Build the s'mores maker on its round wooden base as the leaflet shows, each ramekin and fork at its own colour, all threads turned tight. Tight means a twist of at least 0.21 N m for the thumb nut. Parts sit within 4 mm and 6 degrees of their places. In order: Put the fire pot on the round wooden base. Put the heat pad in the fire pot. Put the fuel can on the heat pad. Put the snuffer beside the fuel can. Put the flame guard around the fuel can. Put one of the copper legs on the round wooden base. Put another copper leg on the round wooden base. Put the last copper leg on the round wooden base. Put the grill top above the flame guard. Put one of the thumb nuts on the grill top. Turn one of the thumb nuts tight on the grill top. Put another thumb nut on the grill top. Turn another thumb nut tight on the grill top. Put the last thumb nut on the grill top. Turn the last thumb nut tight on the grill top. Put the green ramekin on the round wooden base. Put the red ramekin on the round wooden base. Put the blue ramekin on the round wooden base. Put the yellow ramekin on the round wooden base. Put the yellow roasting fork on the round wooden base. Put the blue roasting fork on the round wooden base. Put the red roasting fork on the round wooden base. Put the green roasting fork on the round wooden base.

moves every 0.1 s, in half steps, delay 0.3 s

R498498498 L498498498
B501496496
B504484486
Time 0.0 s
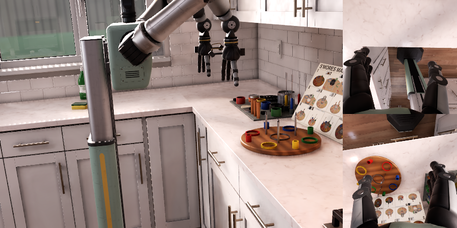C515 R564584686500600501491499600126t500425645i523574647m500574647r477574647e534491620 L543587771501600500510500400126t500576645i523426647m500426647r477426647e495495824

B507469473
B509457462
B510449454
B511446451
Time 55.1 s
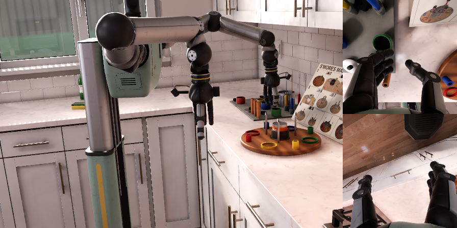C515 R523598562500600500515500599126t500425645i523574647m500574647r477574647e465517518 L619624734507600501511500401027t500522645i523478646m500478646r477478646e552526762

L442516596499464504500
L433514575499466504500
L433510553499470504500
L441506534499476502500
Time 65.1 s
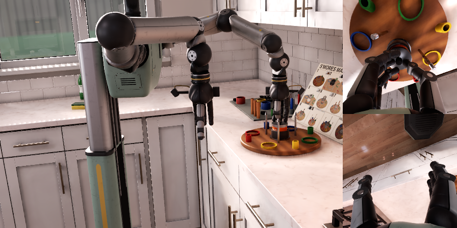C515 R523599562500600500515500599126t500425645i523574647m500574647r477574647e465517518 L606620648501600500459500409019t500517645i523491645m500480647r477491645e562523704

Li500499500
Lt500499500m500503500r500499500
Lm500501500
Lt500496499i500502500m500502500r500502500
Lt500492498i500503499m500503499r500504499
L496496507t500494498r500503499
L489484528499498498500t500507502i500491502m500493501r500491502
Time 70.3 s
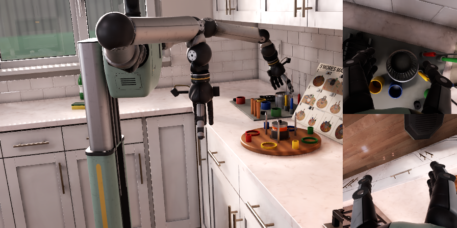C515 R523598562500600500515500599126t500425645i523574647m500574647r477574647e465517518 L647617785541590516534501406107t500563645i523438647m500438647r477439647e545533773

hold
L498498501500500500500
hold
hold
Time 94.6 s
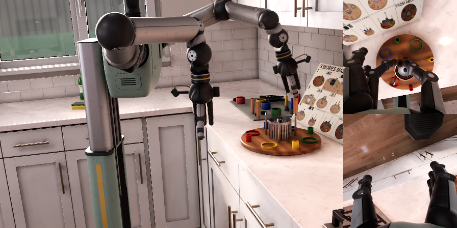C515 R523599562500600500515500599126t500425645i523574647m500574647r477574647e465517518 L622596652530595500484506401012t500517644i523423645m500487646r477423645e559511711

hold
hold
hold
L498498501
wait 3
L497504503
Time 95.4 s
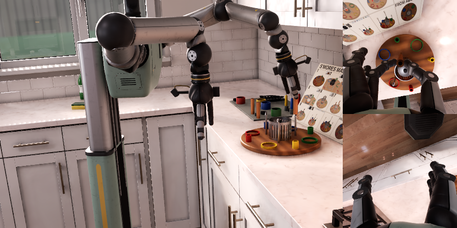C515 R523599562500600500515500599126t500425645i523574647m500574647r477574647e465517518 L622597652530595500484506401012t500517644i523423645m500487646r477423645e559511711

L497510503
L497514503
L497514503
hold
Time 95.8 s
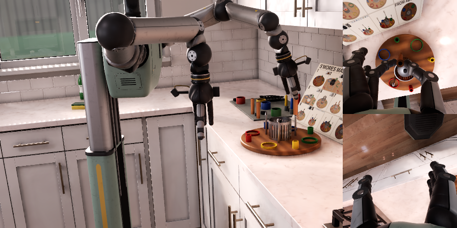C515 R523599562500600500515500599126t500425645i523574647m500574647r477574647e465517518 L622597652530595500484506402012t500517644i523423645m500487646r477423645e560511711

hold
hold
L498516501
L498536501
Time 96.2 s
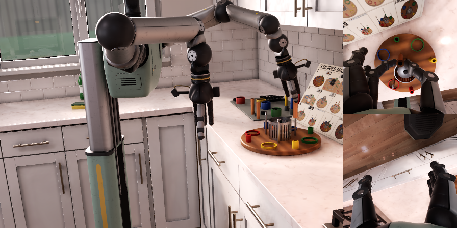C515 R523599562500600500515500599126t500425645i523574647m500574647r477574647e465517518 L622600652530596500484506402012t500517644i523423645m500487646r477423645e560513711

L499546504
L499548504
L497548503
L498546501
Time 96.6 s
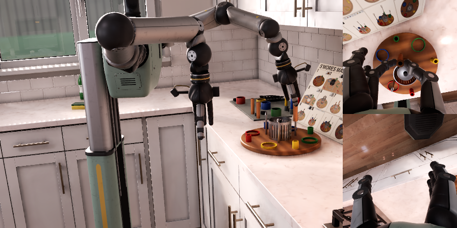C515 R523599562500600500515500599126t500425645i523574647m500574647r477574647e465517518 L622605652530596500484506402012t500517644i523423645m500487646r477423645e561515710

L497542503
L497536503
L497520503
hold
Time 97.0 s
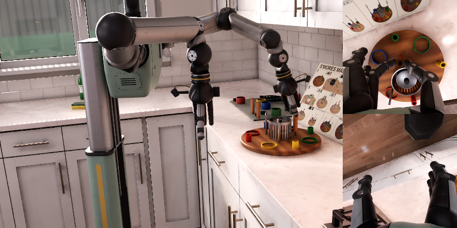C515 R523599562500600500515500599126t500425645i523574647m500574647r477574647e465517518 L622616652530596501484506401012t500517644i523423645m500487646r477423645e562521710

hold
hold
Lt500494498m500509497
Lt500498499m500503499
Lt500501500m500499500
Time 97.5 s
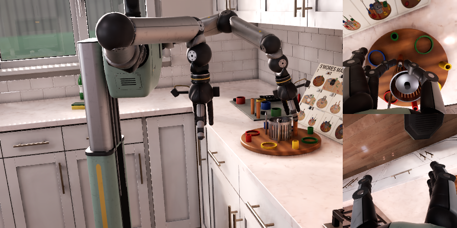C515 R523599562500600500515500599126t500425645i523574647m500574647r477574647e465517518 L622620652530595500484506401014t500517644i523423645m500486646r477423645e563524709

hold
Lt500501500m500499500
Lt500501500
Lt500503500i500498499m500497500r500498499
Lt500505500m500496500
Lt500503500i500496498m500496500r500496498
Li500488494m500496500r500487493
Li500482490r500484491
Lt500501500i500484490r500485491
Lt500501501i500488492r500490492
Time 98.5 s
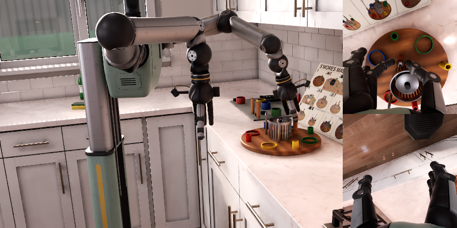C515 R523599562500600500515500599126t500425645i523574647m500574647r477574647e465517518 L622620652530595500484506401022t500522644i523421644m500481646r477421645e563524709

Li500492494
Lr500496497
L495494505t500502500i500498498m500498500r500495496
L480474513500498500500t500504500m500496500
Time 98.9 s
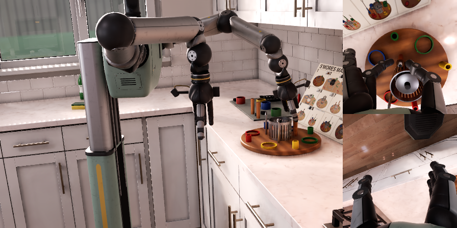C515 R523599562500600500515500599126t500425645i523574647m500574647r477574647e465517518 L622620652530595500484506401026t500522644i523403634m500479646r477404635e563524709

L465452532499496502500i500498498r500496497e494462540
L457452569499492502500r500497497e492458570
L454466604499490502500e489468598
L460482622499488504500r500497497e484480608
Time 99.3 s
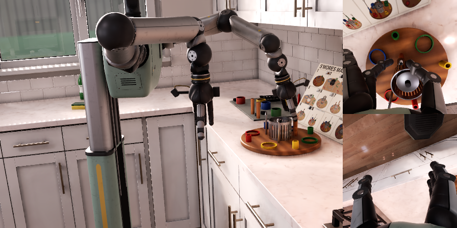C515 R523599562500600500515500599126t500425645i523574647m500574647r477574647e465517518 L621618653530596501484506401029t500524645i523400631m500477646r477401632e563522711

L469492626499484504500
L475500626499482504500
L477502626501482504500
L477504628501482504500
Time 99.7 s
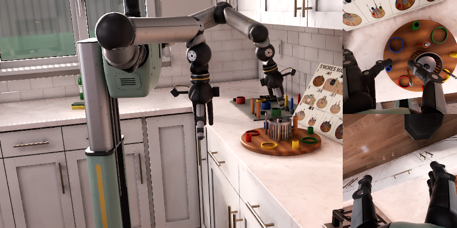C515 R523598562500600500515499599126t500425645i523574647m500574647r477574647e465517518 L612610672528596502491505401034t500527645i523399631m500475646r477401632e560515732

L478506624499482504500
L479506627499480504500e454508583
L481508629499478504500e451510578
L482508625499480504500e450516572
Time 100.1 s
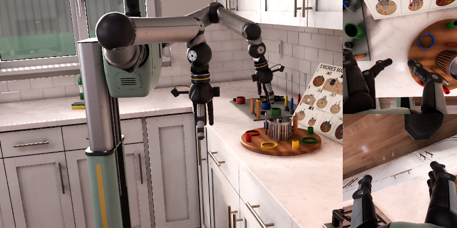C515 R523599562500600500515500599126t500425645i523574647m500574647r477574647e465517518 L607611700525597505505504400034t500527645i523399631m500475646r477401632e553515755

L482510624499480504500
L482510625499480502500
L481508619499482502500
L482506601499486502500
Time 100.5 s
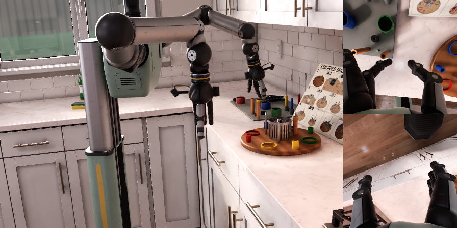C515 R523598562500600500515500599126t500425645i523574647m500574647r477574647e465517518 L603613728522597508520503402034t500527645i523399631m500475646r477401632e542518773

L488504571499488502500
L494502540
hold
hold
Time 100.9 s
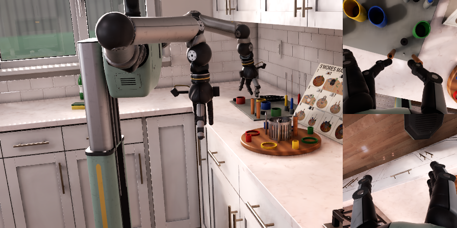C515 R523598562500600500515500599126t500425645i523574647m500574647r477574647e465517518 L600615753519598509533502405034t500527645i523399631m500475646r477401632e529524787

hold
hold
hold
hold
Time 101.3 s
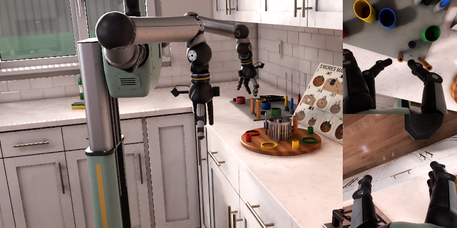C515 R523598562500600500515500599126t500425645i523574647m500574647r477574647e465517518 L599616758518598510536503407034t500527645i523399631m500475646r477401632e527525789

L499498498
hold
hold
hold
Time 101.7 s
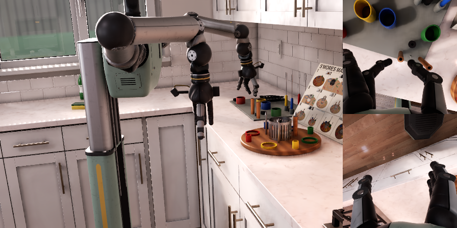C515 R523598562500600500515500599126t500425645i523574647m500574647r477574647e465517518 L599616758518598510535503407034t500527645i523399631m500475646r477401632e527525789

L496514501
L496530499
L496534499
L498528499
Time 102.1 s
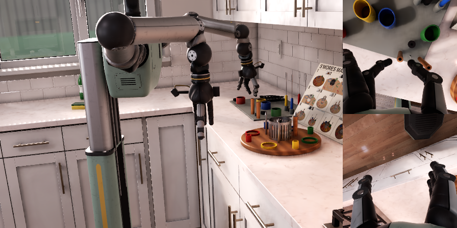C515 R523598562500600500515500599126t500425645i523574647m500574647r477574647e465517518 L599616758518598510535503407034t500527645i523399631m500475646r477401632e527525789

L498516499
hold
hold
hold
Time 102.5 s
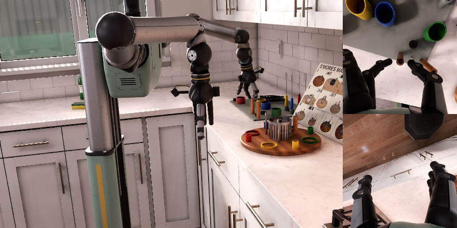C515 R523598562500600500515500599126t500425645i523574647m500574647r477574647e465517518 L599622758518598510536503407034t500527645i523399631m500475646r477401632e528527788

Lt500498500i500498498m500501500
Lt500495500m500505500
Lt500491500m500508500
Lt500495500i500498498m500506500
